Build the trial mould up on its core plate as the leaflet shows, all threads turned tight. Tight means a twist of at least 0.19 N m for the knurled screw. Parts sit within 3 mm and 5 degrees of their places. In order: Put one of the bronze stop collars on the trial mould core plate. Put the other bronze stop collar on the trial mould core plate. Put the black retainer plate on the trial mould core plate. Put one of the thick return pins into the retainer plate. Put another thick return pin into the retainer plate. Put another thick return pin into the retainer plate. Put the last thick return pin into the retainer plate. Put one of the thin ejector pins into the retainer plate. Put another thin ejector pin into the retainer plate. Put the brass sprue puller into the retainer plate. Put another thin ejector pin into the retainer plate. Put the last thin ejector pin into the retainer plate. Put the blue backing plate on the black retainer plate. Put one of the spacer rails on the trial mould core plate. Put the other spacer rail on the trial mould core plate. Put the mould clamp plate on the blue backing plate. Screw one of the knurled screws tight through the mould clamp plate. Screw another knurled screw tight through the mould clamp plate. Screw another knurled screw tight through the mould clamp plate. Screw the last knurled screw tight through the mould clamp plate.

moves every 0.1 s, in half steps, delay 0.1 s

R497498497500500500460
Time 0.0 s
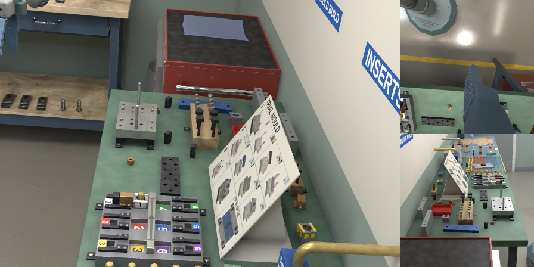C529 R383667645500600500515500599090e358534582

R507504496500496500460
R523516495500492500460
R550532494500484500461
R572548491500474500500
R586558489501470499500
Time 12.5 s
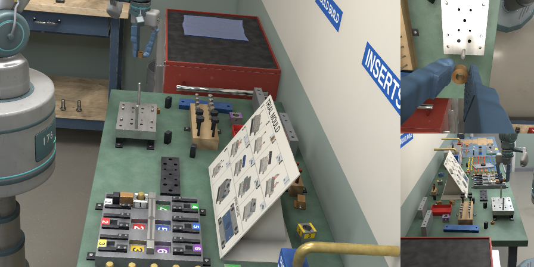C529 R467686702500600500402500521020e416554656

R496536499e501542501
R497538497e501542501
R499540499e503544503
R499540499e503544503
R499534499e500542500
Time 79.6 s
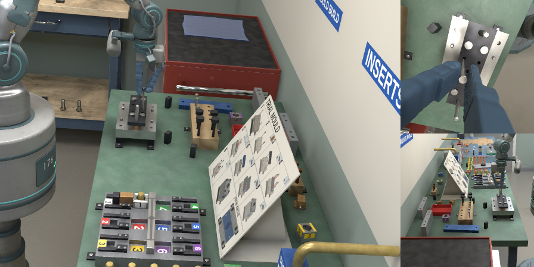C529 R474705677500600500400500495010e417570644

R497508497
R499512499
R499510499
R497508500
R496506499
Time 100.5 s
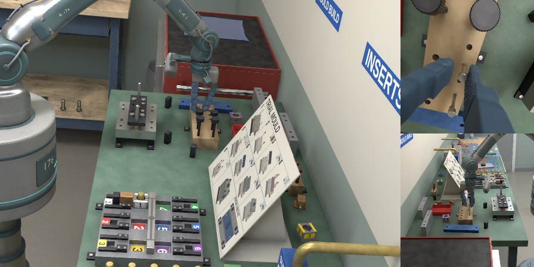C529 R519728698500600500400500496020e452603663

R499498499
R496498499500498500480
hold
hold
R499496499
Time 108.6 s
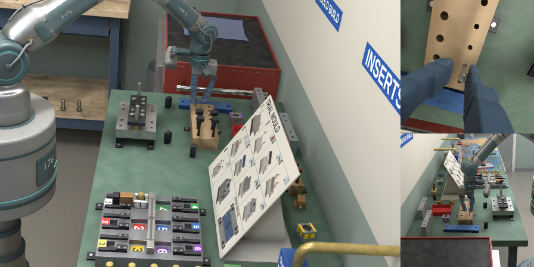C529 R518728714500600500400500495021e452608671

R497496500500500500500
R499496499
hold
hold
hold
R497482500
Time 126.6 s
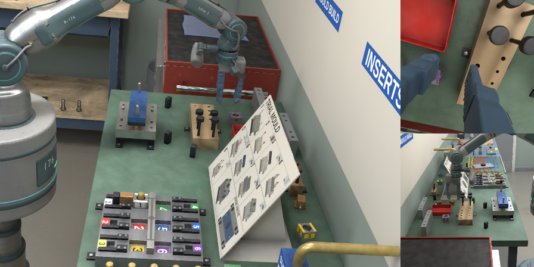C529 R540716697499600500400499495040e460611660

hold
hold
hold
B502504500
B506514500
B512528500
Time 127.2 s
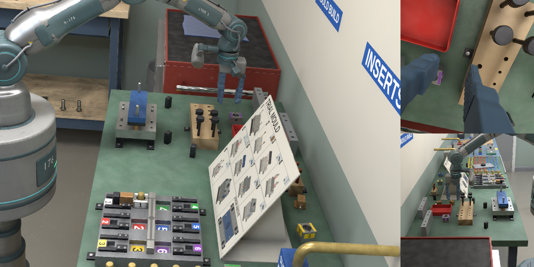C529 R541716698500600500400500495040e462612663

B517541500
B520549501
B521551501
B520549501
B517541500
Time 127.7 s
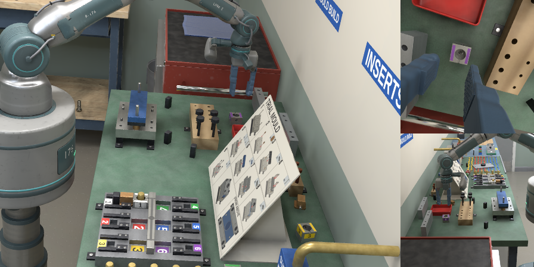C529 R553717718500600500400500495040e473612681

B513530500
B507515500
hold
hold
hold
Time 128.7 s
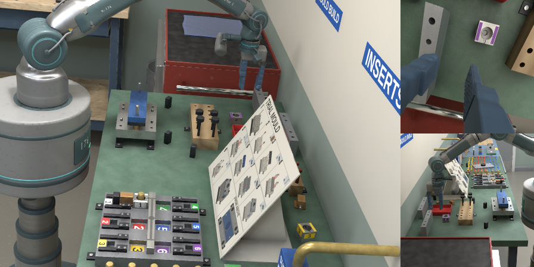C529 R560717730500600500400500495040e480612693

R522502509
R542508518
R555510525
R549512522
R534514515
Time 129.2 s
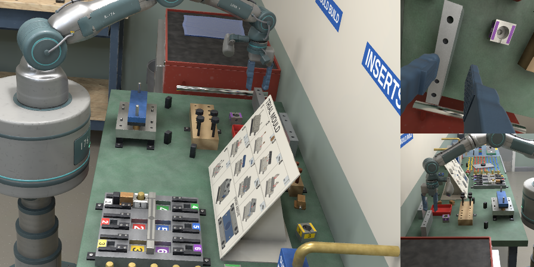C529 R570719735500600500400500495040e487629696

R517510506
R506506503
R500500500
hold
hold
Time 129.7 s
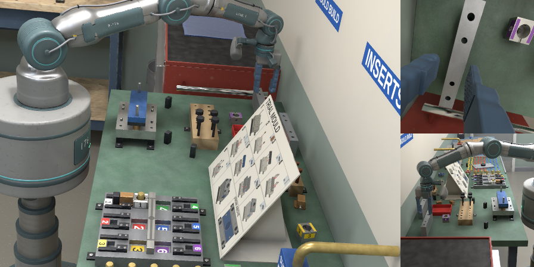C529 R574722737500600500400500495040e489636697

R497512497
R497526497
R496538496
R497538497
R499532499
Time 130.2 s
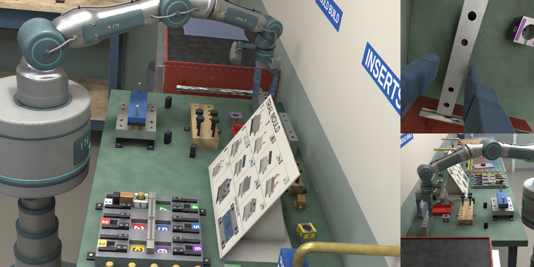C529 R574727736500600500400500495040e490638697

R499522499
R499508499
R497502497
hold
R496498499500500500460
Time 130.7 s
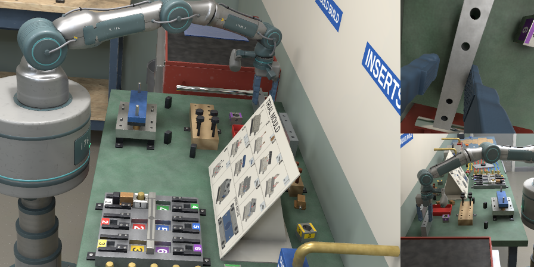C529 R575733736500600500400500495040e490642698

hold
hold
hold
hold
hold
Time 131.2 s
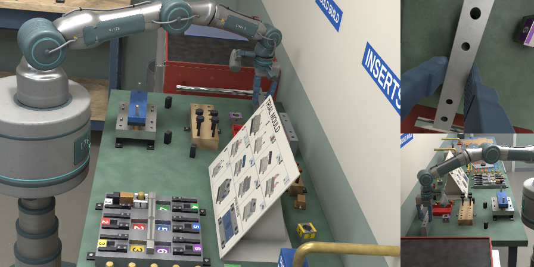C529 R575733737500600500400500495027e490643698

hold
R494480497
R493458496
R483422488
R469392480
R447390468
R429410458
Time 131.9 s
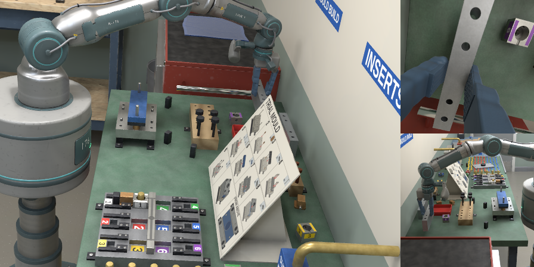C529 R570718734500600500400500495027e484621695

R417434449
R413448445
R409460443
R405466442
R402472442
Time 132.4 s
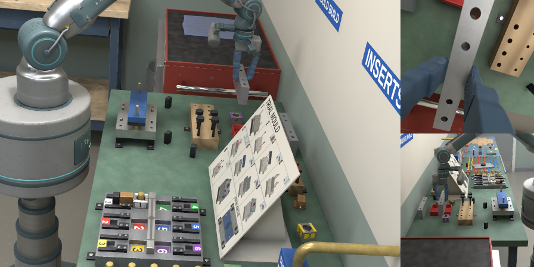C529 R550705722500600500400501495027e471597687

R402478442
R403484440
R403488440
R403490440
R403492440
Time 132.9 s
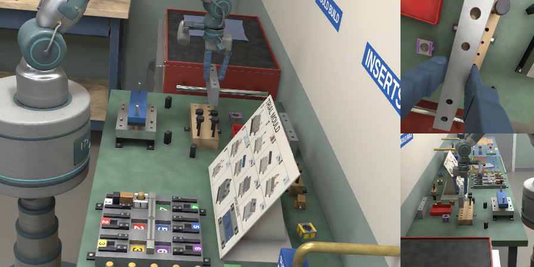C529 R525702706501600500400501495027e453578677

R403494440
R403498443
R403506443
R409516443499502501500
R427526453
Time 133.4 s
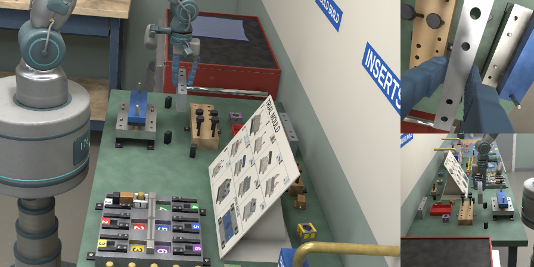C529 R499703691501600500400501495027e436568669

R448530469
R472524483500500500500
R487512493
R496502499
hold
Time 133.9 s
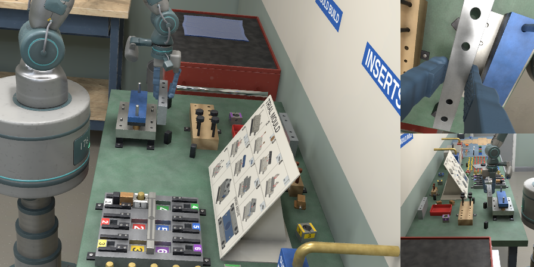C529 R487711684500600500400500496027e435568667

hold
hold
R482492498
R466494497
R463496496
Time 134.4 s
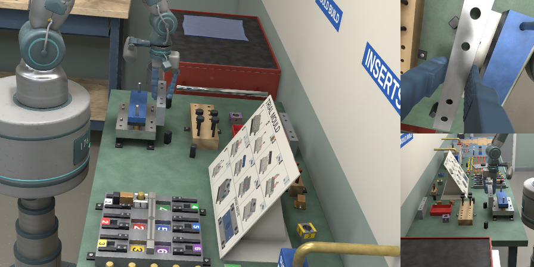C529 R485711684500600500400500495027e435567667

R472500497501498499500
R483506497
R492508497
R496508499
R497508500
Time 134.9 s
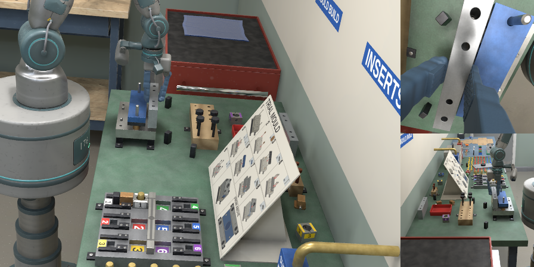C529 R480714683500600501400500495027e433567667

R497508500
R497506497
hold
hold
R499500499500500500510
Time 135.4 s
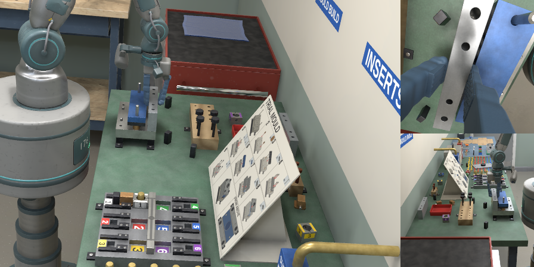C529 R480717683500600500400500495027e437568668

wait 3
R497500500
R496498499
hold
hold
R496498499
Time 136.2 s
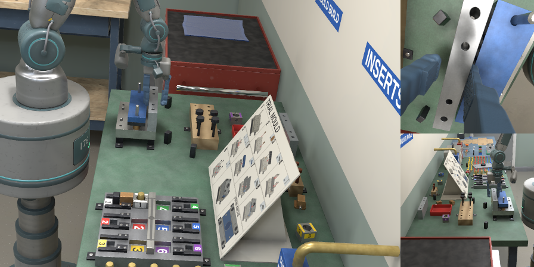C529 R479717683500600500400500495038e437568668

hold
hold
R497480500
R500464500
R516456499
R541462499500500497503
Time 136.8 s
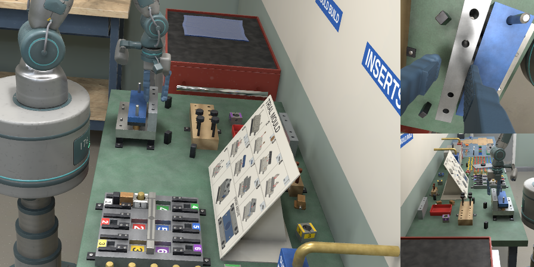C529 R480713684500600500400500494038e433567667

R576474501
R599486502500500497500
R612494503500500497500
R612498503499500496500
R610502505500498494500
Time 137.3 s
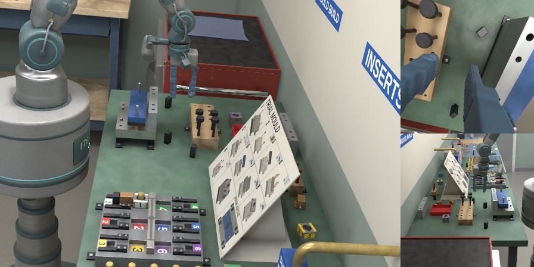C529 R504708684502600500400502494041e441570667

R609504503
R610504502500500494500
R612506503500500494500
R612508503500500494500
R610508502500500494500
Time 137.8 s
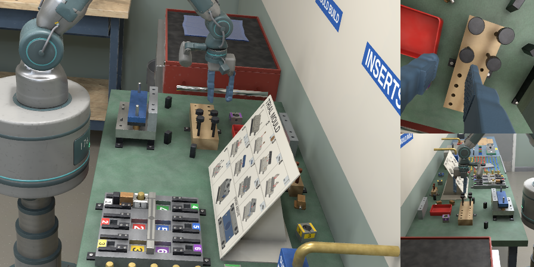C529 R537711686505600500400505494041e463584670

R610508502
R610510502500498494500
R612514503
R609514503500500494500
R609518503502500493500
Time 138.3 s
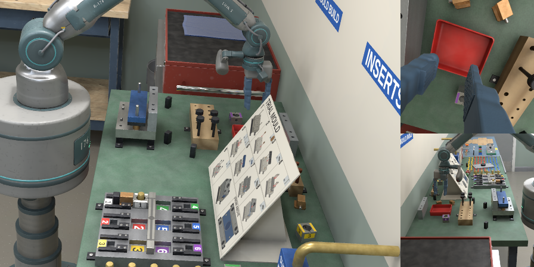C529 R568715687507600500400507493041e481602671

R606520503
R589526503500500494500
R569528503
R540520501
R516514499
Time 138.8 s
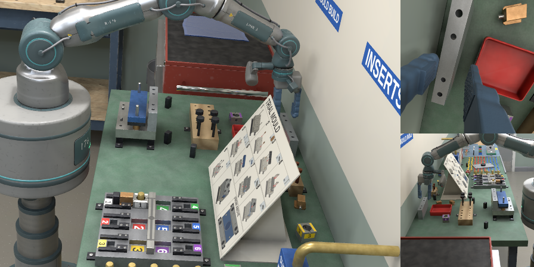C529 R589722687509600501401509493041e492623672

hold
R499500499500498497500
hold
hold
R504510499500502500496
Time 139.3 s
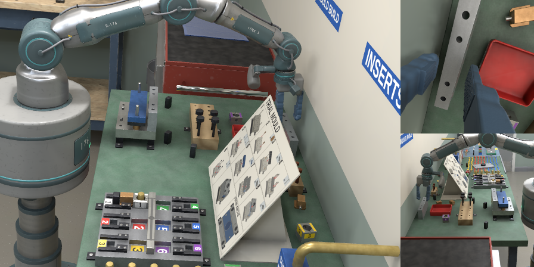C529 R590723687511599501401511492041e494626672

R511526500
R511538500
R507538499
R501530499
R501522499
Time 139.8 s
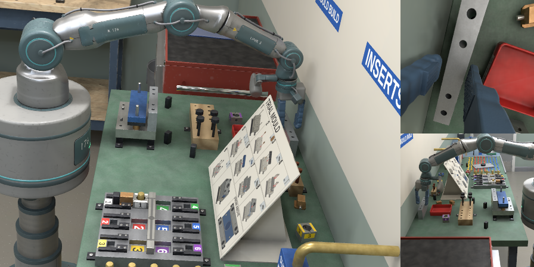C529 R593732688510599500401510493037e497635672

R500514500
hold
R496498499
hold
hold
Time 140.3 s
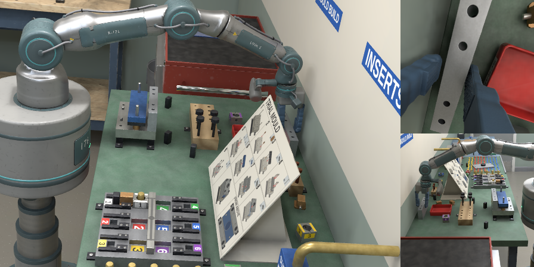C529 R593735688510599500401510493037e497638673

R497496497501500499463
hold
hold
hold
hold
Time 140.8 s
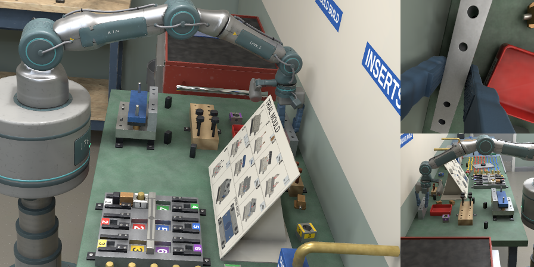C529 R593735688511599501401511493029e497637672

hold
R496480499
R494460500
R486426503
R469400508
R445390517
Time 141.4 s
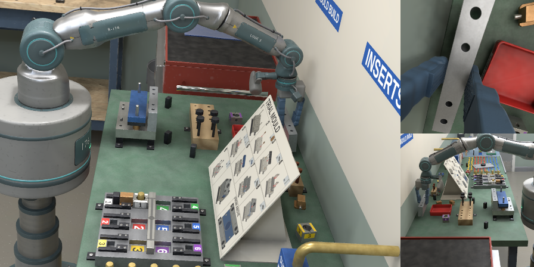C529 R592726688510599501401510493027e496632672

R425408525
R410436531
R403454532
R399464534
R398466535500502500500
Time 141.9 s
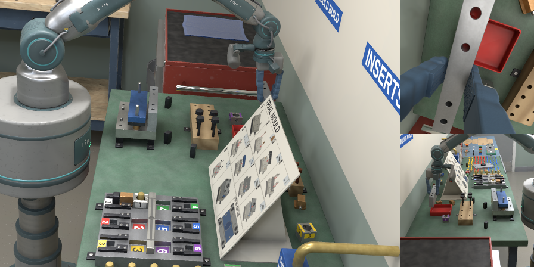C529 R570709696511599501401511493027e481603675

R396470536
R396470536
R396470533
R396468533
R398468535
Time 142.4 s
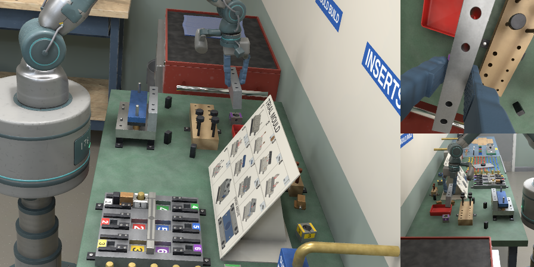C529 R540702707511599501401511494027e458582678

R398470535
R398470535
R398470535
R398470535
R398470535501502501500
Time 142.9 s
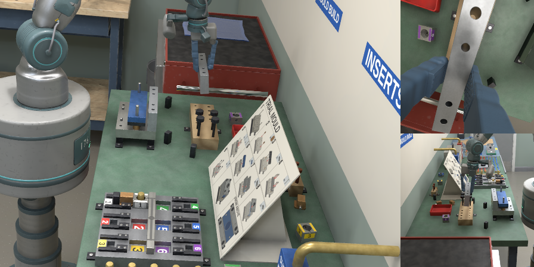C529 R515696716511599500401511494027e443573679

R398472535
R400474535
R413480531
R430488526
R457496516
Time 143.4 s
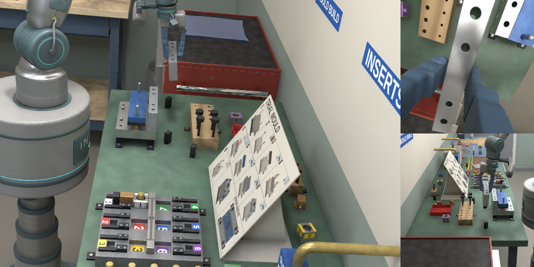C529 R489692726511599501401511495027e425566677

R479500507
hold
hold
hold
hold
B500497500
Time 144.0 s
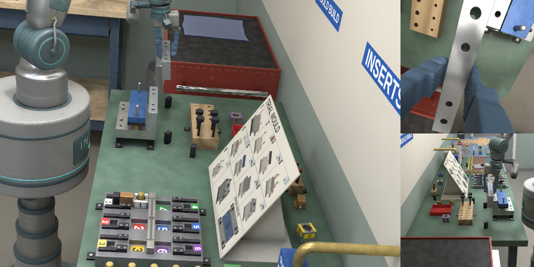C529 R486693727510599501401510495027e425566677

R497492500500500497500 B501489500
B503477500
B505464499
B506453499
B506445499
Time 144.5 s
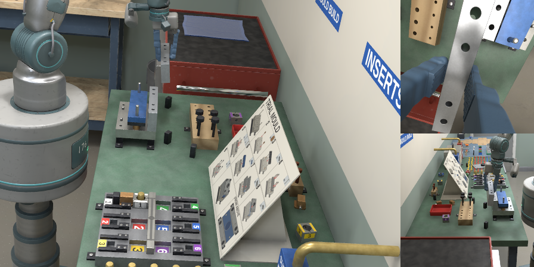C529 R486693715511599500401511495027e424566662

B507440499
B507436499
B508436499
B507438499
B507442499
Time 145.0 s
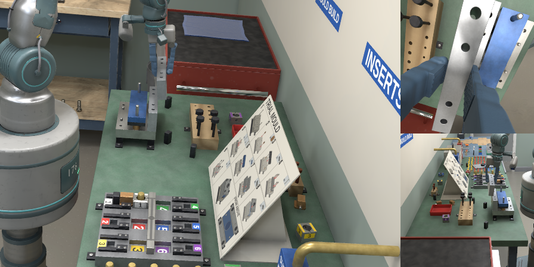C529 R485693681511599501401511496027e423566629

B506449499
B505458499
B504469500
B502482500
hold
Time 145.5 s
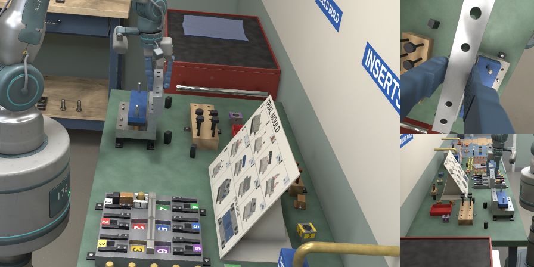C529 R484693659511599501401511496027e422566610

hold
hold
hold
hold
hold
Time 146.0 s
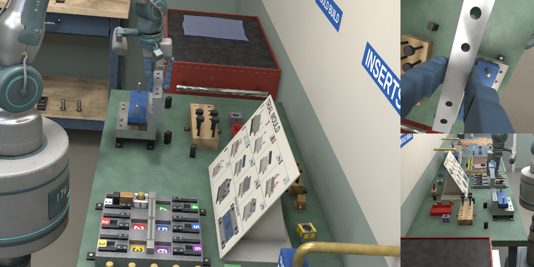C529 R484693658511599501401511496027e422566609

hold
hold
R483486503500500500500
R466482511
R436492523500500503500
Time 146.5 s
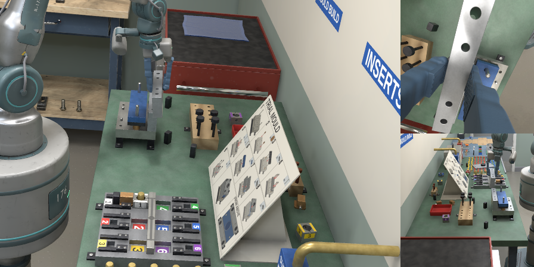C529 R483692658510599501401510496027e422566609

R412504532500500506500
R400516538500500508500
R400524538500498508500
R406538535500498508500
R416548531501500507500
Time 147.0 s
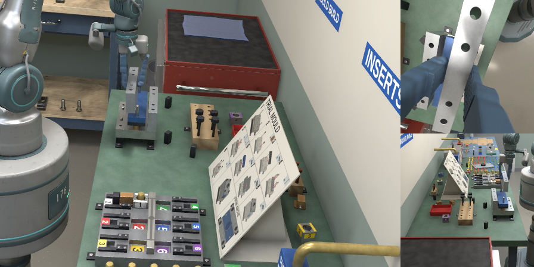C529 R459697668504600499400504495027e416566614

R440554522
R464552512501500504500
R484534504
R494516500
hold
